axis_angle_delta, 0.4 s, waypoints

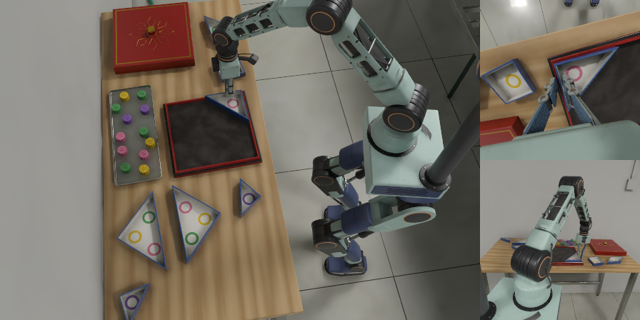R 541 -204 48, 0 0 -100, -26 96 0, 14. Base. Camera 422 797 1378, 4 -48 -88, -100 -7 -1

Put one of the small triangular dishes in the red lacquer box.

position: 0.0 0.1 1.2; rotation: -0.97 -0.05 0.23 0.2; gripper: 1.4
